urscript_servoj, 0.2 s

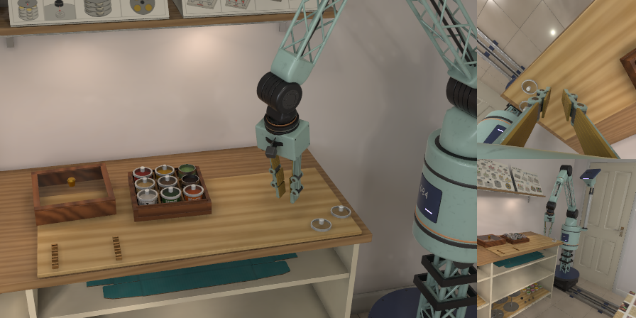R joints -10 36 118 -13 40 -19, 626 58 110, -18 -18 -97, 64 -77 2, 32. Torso joints 158. Camera 1190 1566 1066, -24 -85 -47, -97 26 2
servoj([-0.1777, 0.6241, 2.0525, -0.2267, 0.6902, -0.3233])
rq_move(208)
set_torso([0.158])

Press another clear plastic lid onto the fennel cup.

servoj([-0.2430, 0.6134, 2.1372, -0.2195, 0.6617, -0.2923])
